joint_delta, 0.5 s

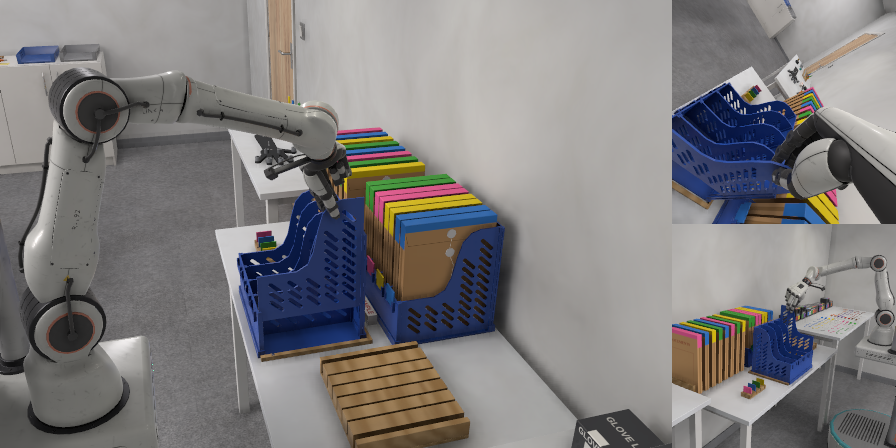R joints -16 9 100 32 54 -119, 616 288 369, 37 5 -93, 2 100 6, 0, tips 21 57 177, 34 76 178, 9 77 178, -14 61 80, -31 60 72. Torso joints 538. Base. Camera 229 -1006 958, 26 87 -42, 96 -29 0

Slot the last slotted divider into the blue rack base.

R502550554603426409500t503520493i497488495m500491495r500500500l501500500 B500500500
